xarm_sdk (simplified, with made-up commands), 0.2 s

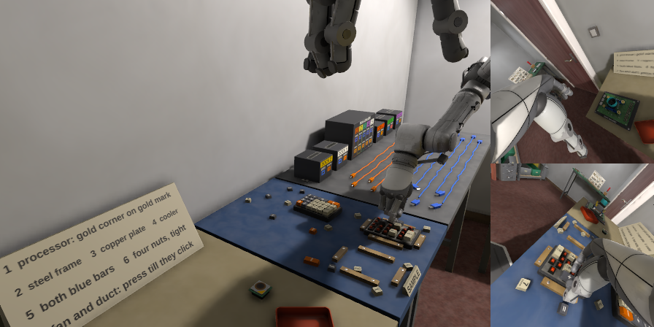R 234 -381 34, 0 -1 -100, 86 50 0, 7, tips 17 34 123, 18 68 124, 7 47 74, -11 44 66. L 673 47 521, 0 0 -100, -100 0 0, 104, tips 9 10 133, 25 -112 135, 6 -113 135, -11 -113 131. Base. Camera 874 288 542, -28 -89 -36, -95 32 -4
right.set_servo_cartesian([233.6, -380.8, 34.4, -179.9, 0.3, 120.2])
right.set_gripper_position(61)
right.move_thumb(16.9, 33.9, 122.5)
right.move_index(18.0, 68.2, 123.9)
right.move_middle(6.8, 46.8, 73.9)
right.move_ring(-10.7, 44.3, 65.7)
left.set_servo_cartesian([672.8, 47.1, 520.9, 179.9, 0.1, -90.0])
left.set_gripper_position(850)
left.move_thumb(8.8, 9.9, 133.1)
left.move_index(24.9, -112.5, 134.8)
left.move_middle(6.5, -112.6, 135.3)
left.move_ring(-11.4, -113.1, 131.3)
base.move(0.0, 0.0, 0.0)

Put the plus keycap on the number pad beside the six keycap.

right.set_servo_cartesian([233.2, -380.7, 34.9, -179.9, 0.3, 120.2])
right.set_gripper_position(82)
right.move_thumb(16.2, 32.6, 122.5)
right.move_index(17.3, 70.2, 124.0)
right.move_middle(6.8, 46.9, 74.2)
right.move_ring(-10.7, 44.3, 66.0)
left.set_servo_cartesian([673.0, 47.0, 520.8, 180.0, 0.1, -90.0])
base.move(0.0, -0.1, 0.0)
